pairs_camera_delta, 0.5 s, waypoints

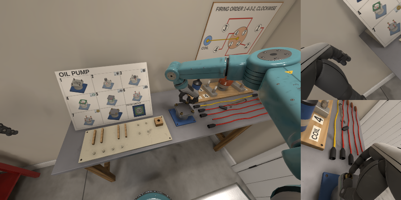R 209 20 577, 0 72 70, 97 18 -18, 6, tips 18 31 107, 18 60 109, 6 45 63. L -473 154 313, 0 71 70, 25 68 -69, 96, tips 15 12 123, 21 -106 124, 4 -106 125. Base. Head -14 44. Camera 480, 0 -71 -70

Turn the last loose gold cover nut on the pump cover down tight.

R: position x=+2 y=-1 z=+1 rotation rx=-0.1 ry=-20.8 rz=-20.4 grip=+3 thumb thumb_x=+0 thumb_y=-1 thumb_z=+0 index index_x=-1 index_y=+4 index_z=-1 middle middle_x=+0 middle_y=-1 middle_z=+10 | L: position x=+0 y=+0 z=+0 | base forward=-1 left=+0 turn_left=+0.0 | head pan=+0.2 tilt=+0.3
